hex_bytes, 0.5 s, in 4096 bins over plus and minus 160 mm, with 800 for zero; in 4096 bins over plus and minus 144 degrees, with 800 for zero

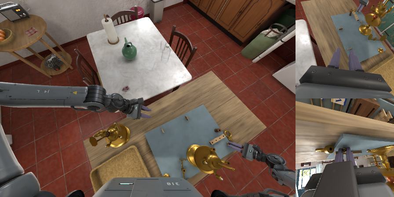R 622 818 -55, -59 70 39, -55 0 -83, 14. L 2 551 124, 70 71 -6, -9 1 -100, 29. Base. Head 0 69. Camera 853, 0 93 36, 100 0 0

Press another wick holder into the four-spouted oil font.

5518886808038538C8FFF800800800800800800B21800800800800800
